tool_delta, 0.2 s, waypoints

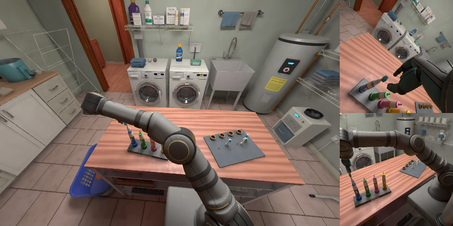R -238 426 404, 1 100 0, 23 0 97, 13, tips 12 22 104, 13 58 105, 6 36 62. Base. Camera 723, 0 68 73, 100 0 0

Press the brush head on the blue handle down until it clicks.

R507496507500500500499t500500500i499499500m500500499 B500500500
